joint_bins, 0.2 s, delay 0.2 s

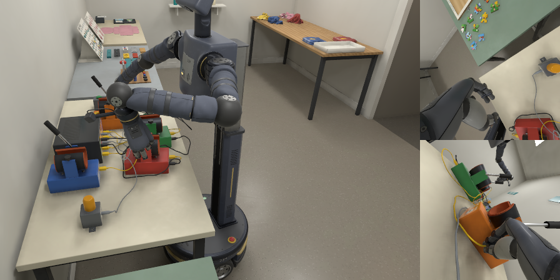R joints 37 58 -99 20 16 100 16, 389 -527 848, 48 43 -76, 3 87 50, 0, tips 15 41 126, 23 49 125, 6 49 126, -10 40 63, -21 39 57. L joints 89 70 -80 96 -80 112 -64, 441 371 1133, -24 -63 -74, 14 -78 61, 29, tips 15 -25 124, 23 -68 126, 6 -69 125, -10 -40 66, -22 -39 59. Torso joints 798. Base. Camera 614 1270 1711, -38 -77 -52, -91 42 4

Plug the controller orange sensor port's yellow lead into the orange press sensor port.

127 124 129 120 129 132 129 0 128 128 128 128 128 128 128 128 128 128 128 126 128 128 127 128 128 128 128 128 128 128 77 128 128 128 128 128 128 128 128 128 128 128 128 128 128 128 128 128 128 128
